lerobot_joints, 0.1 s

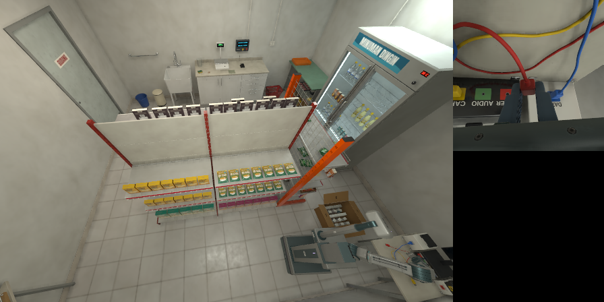R joints 36 39 30 102 46 12 -84, 702 -57 68, 62 29 -73, -41 91 1, 17. Torso joints 466. Base. Camera -1114 7 1804, 4 57 -82, 100 -4 2
{"j1.pos": 35.9, "j2.pos": 39.5, "j3.pos": 30.4, "j4.pos": 101.7, "j5.pos": 45.5, "j6.pos": 12.4, "j7.pos": -83.8, "grip.pos": 15, "t1.pos": 465.9, "forward.pos": 0.0, "left.pos": 0.0, "turn_left.pos": 0.0}

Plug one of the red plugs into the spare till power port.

{"j1.pos": 28.7, "j2.pos": 40.1, "j3.pos": 25.4, "j4.pos": 100.7, "j5.pos": 50.5, "j6.pos": 2.0, "j7.pos": -75.6, "grip.pos": 0, "t1.pos": 465.9, "forward.pos": 0.1, "left.pos": 0.0, "turn_left.pos": 0.0}
